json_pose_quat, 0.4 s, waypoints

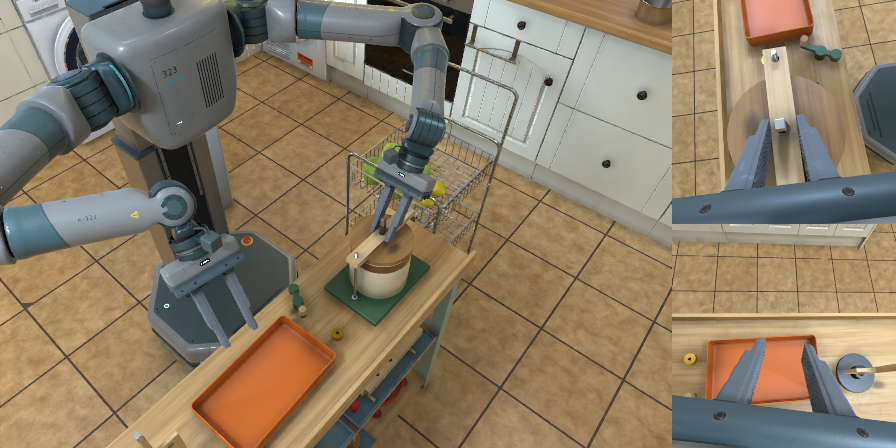R 613 -339 282, 54 -10 -84, -18 -98 0, 46. L 630 83 192, -1 -48 -88, -100 2 0, 32. Base. Camera 1048 -582 1090, -43 51 -75, 77 64 0
{"right": {"position": [0.613, -0.339, 0.282], "rotation": [0.025, 0.955, -0.088, 0.283], "gripper": 0.046}, "left": {"position": [0.630, 0.083, 0.192], "rotation": [0.177, 0.678, -0.691, 0.176], "gripper": 0.032}, "base": [0.000, 0.000, 0.000]}

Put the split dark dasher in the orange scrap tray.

{"right": {"position": [0.613, -0.319, 0.282], "rotation": [0.023, 0.954, -0.079, 0.287], "gripper": 0.050}, "left": {"position": [0.630, 0.083, 0.209], "rotation": [0.177, 0.679, -0.691, 0.175], "gripper": 0.000}}
